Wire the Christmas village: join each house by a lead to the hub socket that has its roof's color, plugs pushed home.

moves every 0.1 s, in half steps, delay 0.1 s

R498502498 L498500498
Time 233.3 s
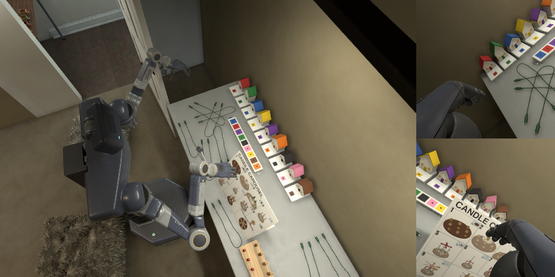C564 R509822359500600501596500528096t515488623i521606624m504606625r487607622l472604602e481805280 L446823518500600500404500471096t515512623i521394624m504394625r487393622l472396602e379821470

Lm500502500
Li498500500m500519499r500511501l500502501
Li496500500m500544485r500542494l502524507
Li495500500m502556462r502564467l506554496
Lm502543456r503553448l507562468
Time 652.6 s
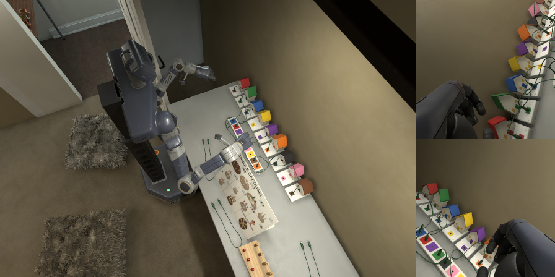C564 R535822396499595530575481564012t518528607i517566608m506544574r490540566l479539560e463832348 L491844526537590525409529529011t517472606i518435608m506457575r490460566l478461560e400859500

R499524378506516524500e480480475 L449562540509474545500
R499530380506516524500e484478477 L460548531507478536500
R499536382506514522500e490476479 L472534522504486526500
R497538388506514522500e494474478 L485518511503494514500
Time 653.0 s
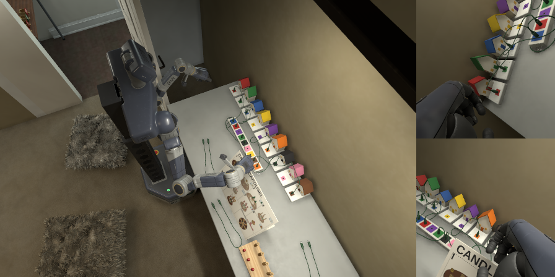C564 R534828369486592537584491554012t518528607i517566608m506544574r490540566l479539560e459828344 L481854533507594533401502515011t517472606i518435608m506457575r490460566l478461560e401859502

R496538398506512520500e500472480
R496532422503508514500e503474484
R496522448501506510500 L498502502
R496512476
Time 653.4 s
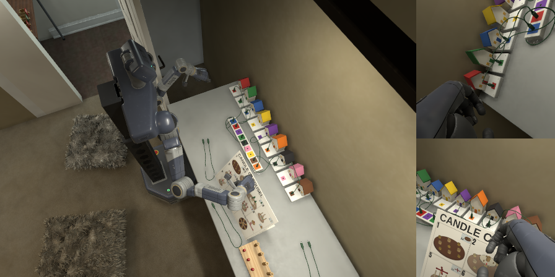C564 R534835351478588542588500547012t518528607i517566608m506544574r490540566l479539560e459824341 L481855533505594534401500514011t517472606i518435608m506457575r490460566l478461560e401858502

R498504494
hold
hold
hold
hold
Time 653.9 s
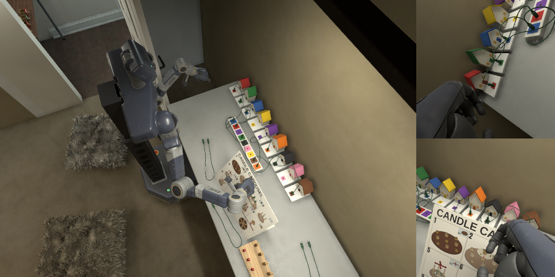C564 R534835350478588541588500547012t518528607i517566608m506544574r490540566l479539560e459824341 L481855533505594534401500514011t517472606i518435608m506457575r490460566l478461560e401859502

hold
R496500504 L496504502
hold
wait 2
R498500500 B496499500
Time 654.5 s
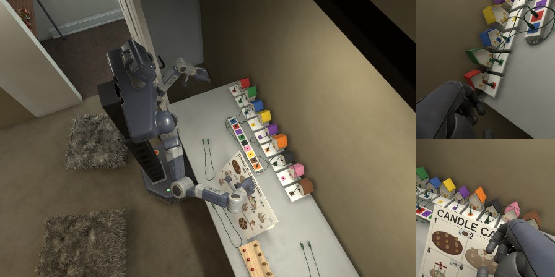C564 R533835351478588541588500547012t518528607i517566608m506544574r490540566l479539560e459824341 L481855534505594534401500514011t517472606i518435608m506457575r490460566l478461560e401859502

B486496500
B472493500
B458489500
B449487500
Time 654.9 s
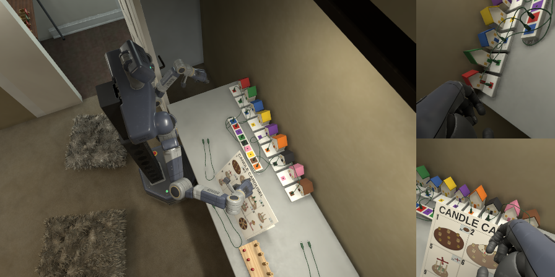C564 R528835346477588541588501547012t518528607i517566608m506544574r490540566l479539560e449824334 L475856529504594534401499514011t517472606i518435608m506457575r490460566l478461560e392859495

B445486500
B447486500
B453487500
B464490500
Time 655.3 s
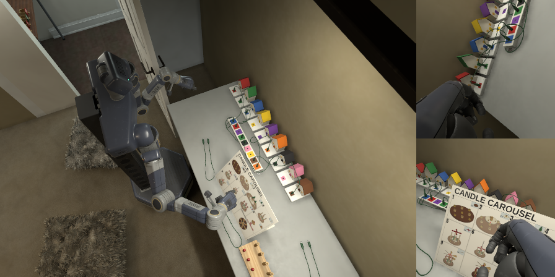C564 R506835330478588541588500547012t518528607i517566608m506544574r490540566l479539560e430824320 L454855514505594534401500514011t517472606i518435608m506457575r490460566l478461560e373859481

B477494500
hold
hold
hold
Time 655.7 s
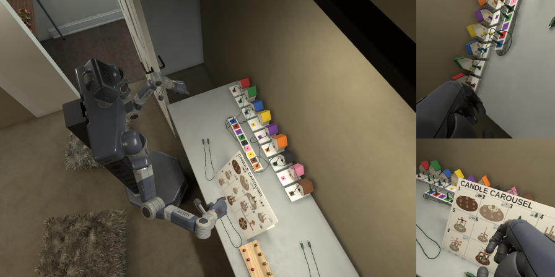C564 R499835325478588541588500547012t518528607i517566608m506544574r490540566l479539560e425824316 L447855508505594534401500514011t517472606i518435608m506457575r490460566l478461560e368859477

hold
hold
hold
hold
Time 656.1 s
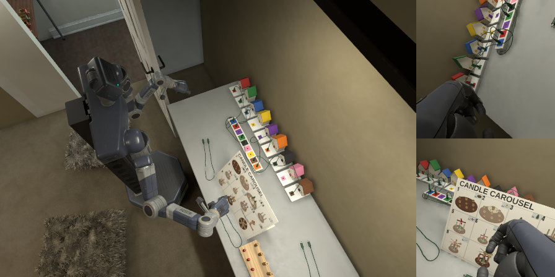C564 R501835326478588541588500547012t518528607i517566608m506544574r490540566l479539560e426824316 L448855509505594534401500514011t517472606i518435608m506457575r490460566l478461560e368859477

hold
hold
hold
R498528498
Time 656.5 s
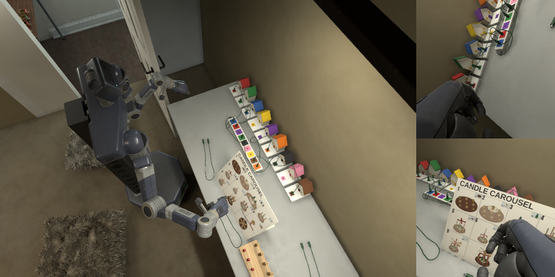C564 R501835326478588541588500547012t518528607i517566608m506544574r490540566l479539560e426824316 L448855509505594534401500514011t517472606i518435608m506457575r490460566l478461560e368859477

R498560496
R500588496
R502602496
R502610496e495524518
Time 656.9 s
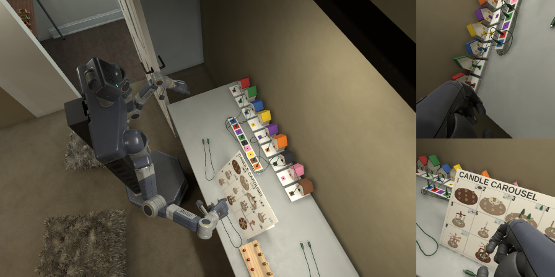C564 R501850325478588541588500547012t518528607i517566608m506544574r490540566l479539560e424830321 L448855509505594534401500514011t517472606i518435608m506457575r490460566l478461560e368859477

R502610496e497520516
R498606498e501520518
R496598504e502522520
R495576510e499518516
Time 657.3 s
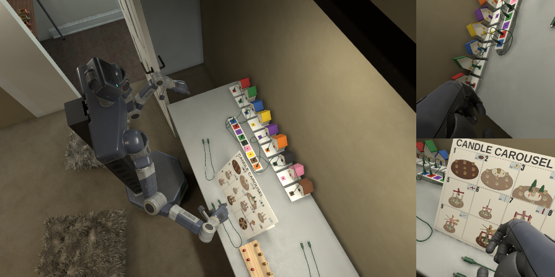C564 R501873324478588541588500547012t518528607i517566608m506544574r490540566l479539560e424835325 L448855509505594534401500514011t517472606i518435608m506457575r490460566l478461560e368858477

R493550511500500500500
R494524506
hold
R498500500
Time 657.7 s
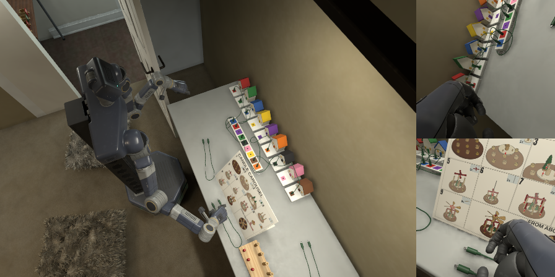C564 R501883326477588541588500547012t518528607i517566608m506544574r490540566l479539560e424837327 L448855509505594534401500514011t517472606i518435608m506457575r490460566l478461560e368858477

hold
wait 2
R495518508
R491540517
R490558525500502498500
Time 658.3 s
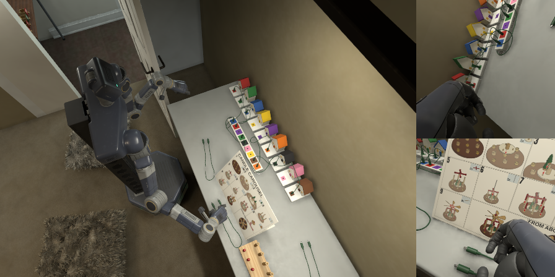C564 R500885327478588541588500547012t518528607i517566608m506544574r490540566l479539560e423838328 L448855509505594534401500514011t517472606i518435608m506457575r490460566l478461560e368858477

R488566527
R486566527500502500500
R488556525500502500500
R489542519
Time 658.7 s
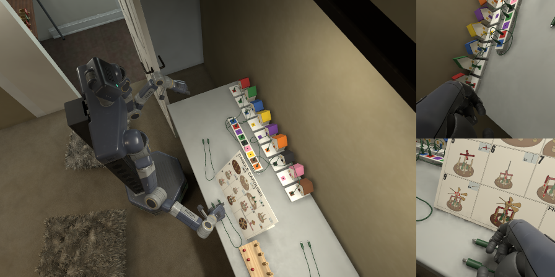C564 R498899333478588542589500546012t518528607i517566608m506544574r490540566l479539560e422843334 L448855509505594534401500514011t517472606i518435608m506457575r490460566l478461560e368858477

R491528513
hold
R498504502
hold
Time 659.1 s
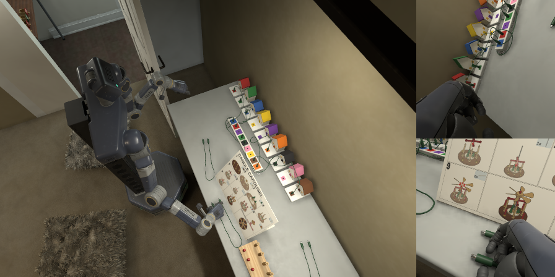C564 R497903335479588542589500545012t518528606i517566608m506544574r490540566l479539560e421844335 L448855509505594534401500514011t517472606i518435608m506457575r490460566l478461560e368858477

Rt499500500
Rt499504500i500496500
Rt500505500
Ri501495500
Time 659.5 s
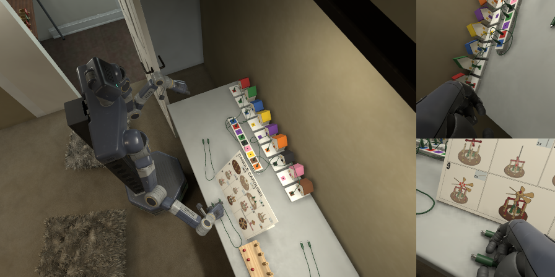C564 R497904335479588542589500545010t518529606i518564608m506544574r490540566l479539560e421844335 L448855509505594534401500514011t517472606i518435608m506457575r490460566l478461560e368858477

Ri501495500
R498504500
Rt499501500i500496500
Rt499502500i500496500
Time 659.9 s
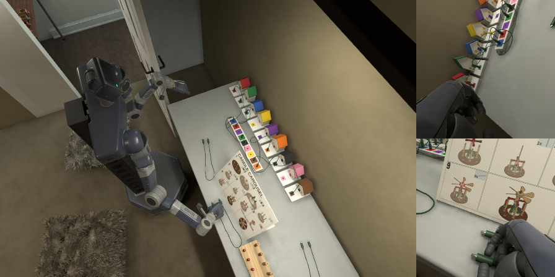C564 R497904335479588542589500545004t518533606i519559607m506544574r490540566l479539560e421844335 L448855509505594534401500514011t517472606i518435608m506457575r490460566l478461560e368858477

Rt499503500i499500500
R498506500t499500499i500499499r500500499l500500499
R498504500t500503498i501497498m500500497r500500497l500500498
Rt500505497i501494497l501500497
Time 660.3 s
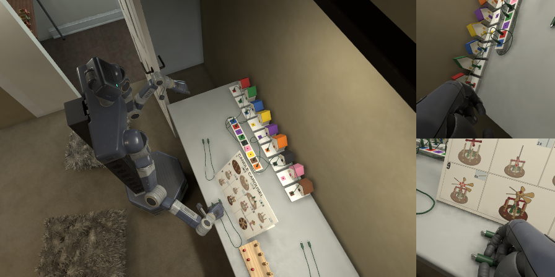C564 R497904335479588542589500545002t518534606i518558607m506544574r490540566l479539559e421844335 L448855509505594534401500514011t517472606i518435608m506457575r490460566l478461560e368858477

Rm500500497r500500497
Rt500506498i501494498m500500497r500500497l501501497
Rm500500497r500500497
Rm500500497r500500497l501500498
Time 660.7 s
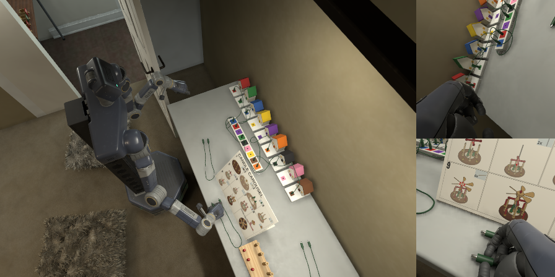C564 R497904335479588542589500545001t518535605i519557607m506544570r490540562l479539556e421844335 L448855509505594534401500514011t517472606i518435608m506457575r490460566l478461560e368858477

Ri501494498m500500497r500500497l500500498
R498498500 L498498500
R498488500m500500497r500501497l500500498e498486500 L498488500e505486508
R498476502t501505498i501495497m500500497l500501498e498472500 L498476500e502472506
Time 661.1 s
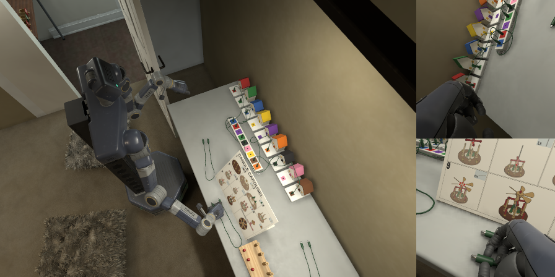C564 R497903335479588542589500545001t518535606i519557608m506544567r490540559l479540553e421843335 L448854509505594534401500514011t517472606i518435608m506457575r490460566l478461560e368857478

R498466500t501502499i500497498e500462500 L496466502e502462504
R498458500i500498499r499502499e498460498 L496460502e505460510
R498448500t500502499r499502500l500501500e496458498 L498452500e509458517
R498450500m500500501l500500501e496458498 L498454500e509458517
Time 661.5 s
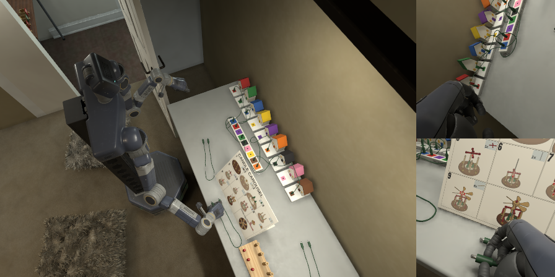C564 R497895335479588542589500545001t518534606i519557608m506544564r490541557l479541552e421835335 L448846509505594534401500514011t517472606i518435608m506457575r490460566l478461560e369849479

R498458502r500500501e498458498 L496460500e505458510
R498462502e500458500 L496464502e504458506
R498460500e500458500 L496462502e504458506
R498460500e500458500 L498462500e505458508
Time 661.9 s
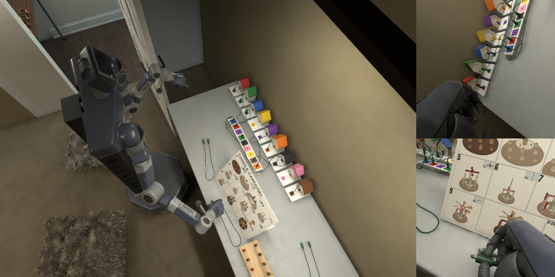C564 R497885335479588542589500545001t518534606i519557608m506544565r490542558l478541553e421826335 L448836509505594534401500514011t517472606i518435608m506457575r490460566l478461560e369840479

R498458500e500458498 L498460500e505458510
R498458500e498458498 L496460502e507458510
R498460500e500458498 L496462500e505460508
R498460500e500460500 L498462500e505460508
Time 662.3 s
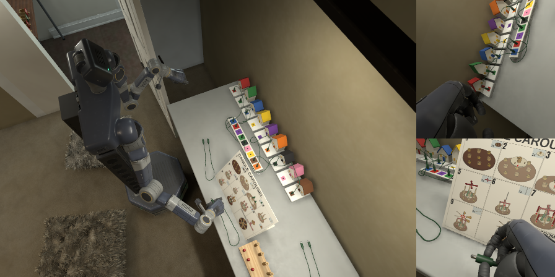C564 R497875335479588542589500545001t518534606i519557608m506544565r490542558l478541553e421817335 L448826509505594534401500514011t517472606i518435608m506457575r490460566l478461560e369831479

R498462500e500460500 L498464502e502458506
R498462502e500458500 L496464502e502458506
R498460502e500458498 L496460500e505458510
R498460500e500458498 L496460500e505458510
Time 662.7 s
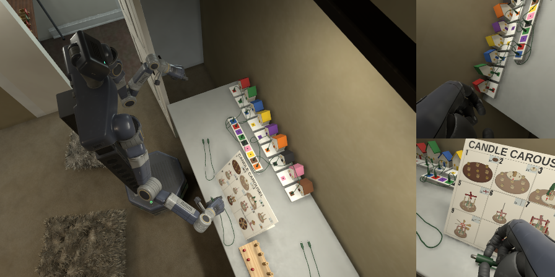C564 R497867335479588542589500545001t518534606i519557608m506544565r490542558l478541553e421808335 L448818509505594534401500514011t517472606i518435608m506457575r490460566l478461560e369822479

R498460500e500458498 L496462502e505458508
R498460500e500458498 L496464502e504458506
R498460500e500458500 L498464500e504458506
R498460500e500458500 L498462500e505458508
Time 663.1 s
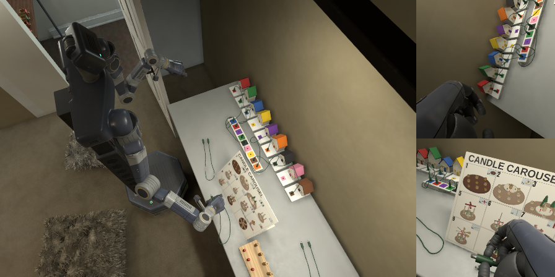C564 R497857335479588542589500545001t518534606i519557608m506544565r490542558l478541553e421799335 L448809509505594534401500514011t517472606i518435608m506457575r490460566l478461560e369812479

R498464502e500458500 L496464502e502458504
R498472502e502458500 L496474502e498460494
R498482500e502470500 L496484500e498472496
hold
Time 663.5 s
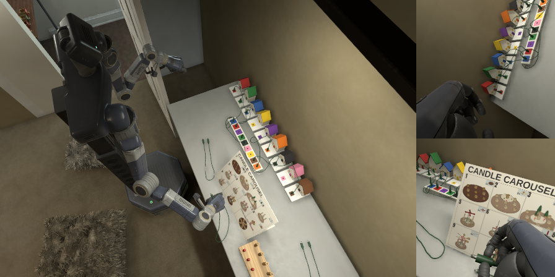C564 R497850335479588542589500545001t518534606i519557608m506544565r490542558l478541553e421790335 L448801509505594534401500514011t517472606i518435608m506457575r490460566l478461560e368804477

hold
hold
R498498502 L498500502
hold
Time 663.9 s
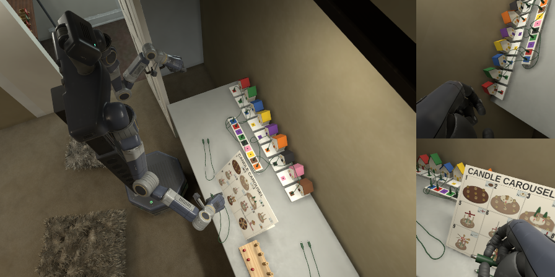C564 R497850335479588542589500545001t518534606i519557608m506544565r490542558l478541553e421790335 L448801509505594534401500514011t517472606i518435608m506457575r490460566l478461560e368804477

hold
hold
R496466498
R496428496500500498500t501503499i501496498
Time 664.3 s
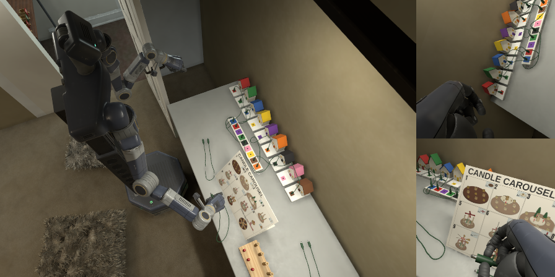C564 R497849335479588542589500545001t518534606i519557608m506544565r490542558l478541553e420790335 L448801509505594534401500514011t517472606i518435608m506457575r490460566l478461560e368804477

R493396492500500494500i501495497r500501499
R489378493499500492500t501504499i501494497m500501499l500501499
R487370493499500492500i501495497m500501498r500501498
R489370493501500490500t501505497
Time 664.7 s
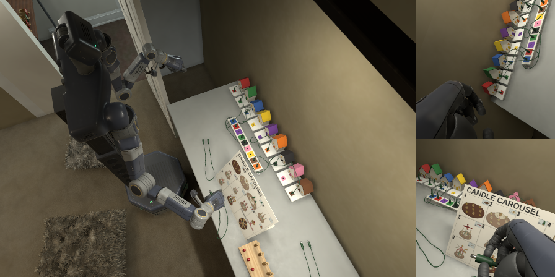C564 R496825333483590541589496545002t518534606i519556607m506545565r490543557l478541552e416790334 L448801509505594534401500514011t517472606i518435608m506457575r490460566l478461560e368804477

R489370493501500488500t501507497i501494497l500500499
R487368493501500486500t501508496i501493496
R487368493501498486500t501508496i501492496
R488370495499498486500t501509496i501491495
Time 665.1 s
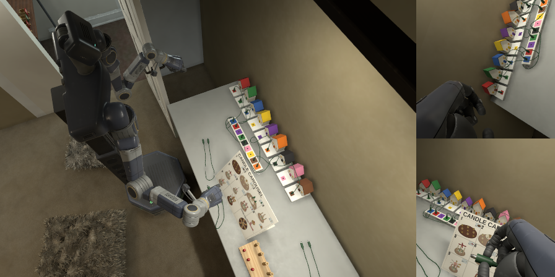C564 R494796332492591541588488545001t519534606i519556607m506545563r490543556l478541551e416786329 L448801509505594534401500514011t517472606i518435608m506457575r490460566l478461560e368804478

R488370495499498484500e515456457
R488370495501498484500t501510496e517450455
R487370493501498484500i502491495e521444454
R489370493501496482500e523440456
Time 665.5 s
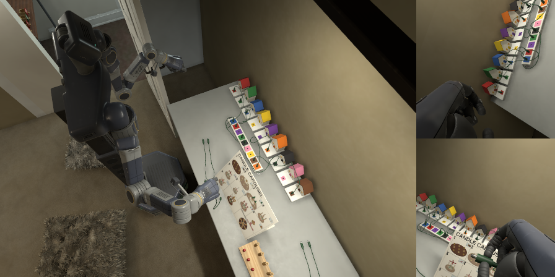C564 R492767330502592540586478547001t519535606i519556607m506545563r490543556l478541551e419776320 L448801509505594534401500514011t517472606i518435608m506457575r490460566l478461560e368804477

R487370493500496480500e523434458
R487370493502496480500e523430462
R488370495502496480500e523426464
R486370495500496478500e524422468
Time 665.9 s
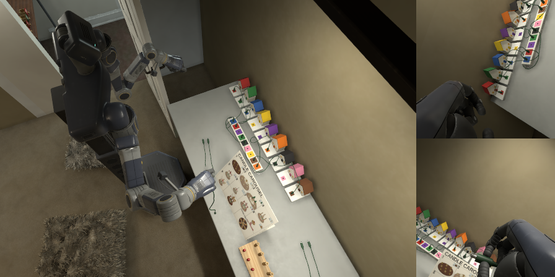C564 R491738328514591540580466549001t519535606i520556607m506545563r490543556l478541551e424762311 L448801509505594534401500514011t517472606i518435608m506457575r490460566l478461560e368804477

R485370493500494476500e522420472
R485372493500492474500e522418478
R488374497502492470500e521422484
R488378503501490466500e521428490
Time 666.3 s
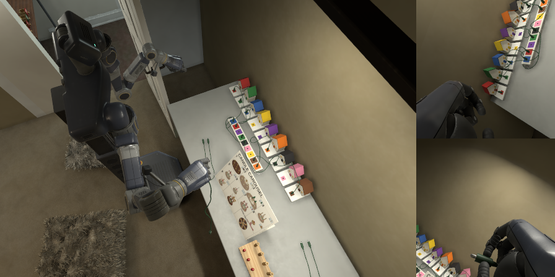C564 R489709327529587541570452553001t519535606i520556607m506545563r490543556l478541551e428745307 L448801509505594534401500514011t517472606i518435608m506457575r490460566l478461560e368804477

R488396525501484458500e528454500
R492420551500480448500e535488509
R498456582500476446500e544526521
R502486606498476450500e548550530
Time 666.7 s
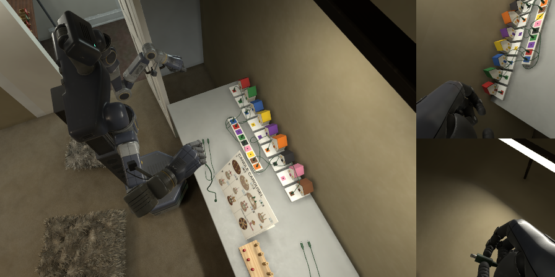C564 R488688334551573545542433561001t519535606i520556607m506545563r490543556l478541551e435743308 L448801509505594534401500514011t517472606i518435608m506457575r490460566l478461560e368804478

R505498620499478456500e551550536
R506496628499480462500e551538538
R506496630498484472500
R506496632496488478500
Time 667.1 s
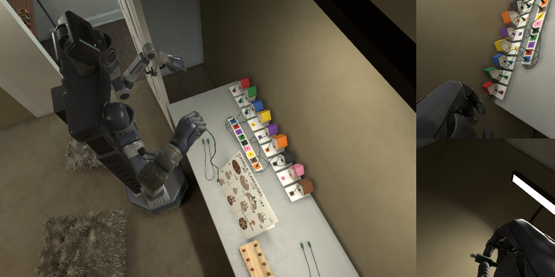C564 R491686361563556553510426566001t519535606i520556607m506545563r490543556l478541551e446752316 L448801509505594534401500514011t517472606i518435608m506457575r490460566l478461560e368804478

R506494632499490482500
R508492630499492484500e547488533
R510492630499494486500e547478533
R510494632499494486500e551474538
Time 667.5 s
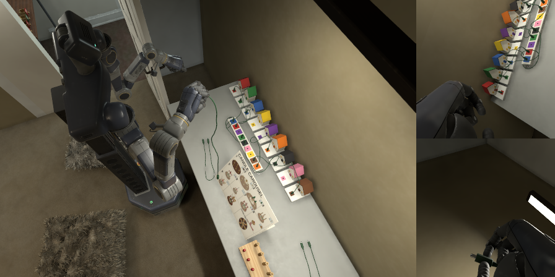C564 R494684390566549556496427568001t519535606i520556607m506545563r490543556l478541551e457751324 L448801509505594534401500514011t517472606i518435608m506457575r490460566l478461560e368804477

R510494632497492486500e553468542
R510492632497492486500e554462546
R510492632497494486500
R512494629497494486500
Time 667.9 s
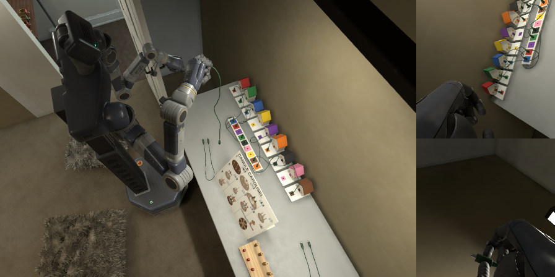C564 R498682418567544559485430569001t519535606i520556607m506545563r490543556l478541551e468744334 L448801509505594534401500514011t517472606i518435608m506457575r490460566l478461560e368804477

R514494625499494488500
R513494615499496488500e541462567
R509494590497498490500e530464554
R505496560498498494500e519472537
